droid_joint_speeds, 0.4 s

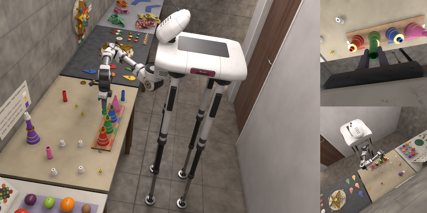R joints 35 101 -73 133 -71 95 -80, 516 184 233, 1 0 -100, 2 -100 0, 25. Torso joints 656. Base. Camera 179 1418 1301, 0 -77 -63, -99 -10 12

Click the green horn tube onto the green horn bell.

[0.00, 0.00, -0.01, 0.03, 0.00, -0.01, 0.03, 0.87, 0.000, 0.000, 0.000, 0.000]
